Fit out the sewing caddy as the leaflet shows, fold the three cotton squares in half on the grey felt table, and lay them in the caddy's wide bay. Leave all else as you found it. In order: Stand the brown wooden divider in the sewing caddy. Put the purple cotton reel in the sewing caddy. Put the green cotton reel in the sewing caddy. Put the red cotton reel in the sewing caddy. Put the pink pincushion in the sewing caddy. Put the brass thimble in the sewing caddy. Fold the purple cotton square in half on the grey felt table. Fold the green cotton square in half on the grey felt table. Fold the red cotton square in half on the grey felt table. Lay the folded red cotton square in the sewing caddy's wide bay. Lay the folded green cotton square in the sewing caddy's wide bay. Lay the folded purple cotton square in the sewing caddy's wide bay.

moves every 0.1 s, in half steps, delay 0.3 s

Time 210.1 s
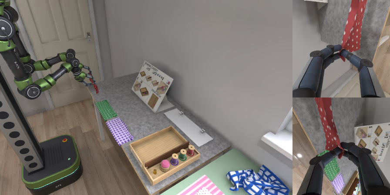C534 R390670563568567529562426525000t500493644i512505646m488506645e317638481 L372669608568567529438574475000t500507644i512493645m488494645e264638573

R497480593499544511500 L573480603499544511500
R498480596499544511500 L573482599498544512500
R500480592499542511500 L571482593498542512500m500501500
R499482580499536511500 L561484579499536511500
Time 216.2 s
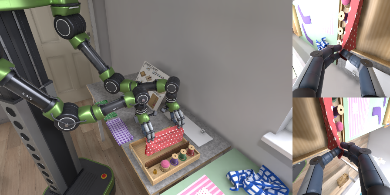C534 R505663401532577444539436434000t500493644i512505646m488506645e412623397 L547663426532577444462564566000t500507644i512493645m488494646e453620470

hold
hold
R505514487502500501500 L505514487502500501500
R513530475504500502500 L514530473504500502500
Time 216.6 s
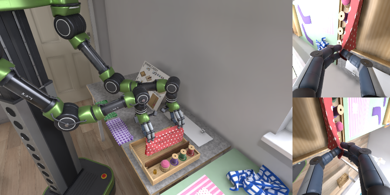C534 R505663401532577444539436434000t500493644i512505646m488506645e412623397 L547663426532577444462564566000t500507644i512493645m488494646e453620470

R518552469505502503500 L518552466505500503500
R517566473508502502500 L517568468507500504500
R508572484507500504500 L508572484507500504500
R498570499507500504500 L498570499505500503500
R489562512505500503500 L489562512505500503500
